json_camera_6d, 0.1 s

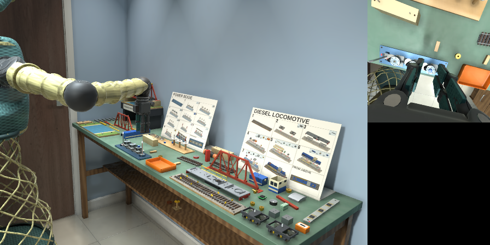R -219 32 1566, -3 97 23, 59 21 -78, 34. Base. Camera 529, 3 -97 -22
{"arm": {"position": [-0.219, 0.032, 1.566], "rotation": [0.810, -0.112, 0.576, 0.586, 0.206, -0.784], "gripper": 0.034}, "base": [0.000, 0.000, 0.000]}

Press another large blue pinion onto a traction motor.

{"arm": {"position": [-0.193, 0.022, 1.608], "rotation": [0.854, -0.095, 0.512, 0.520, 0.215, -0.827], "gripper": 0.034}, "base": [0.000, 0.000, 0.000]}
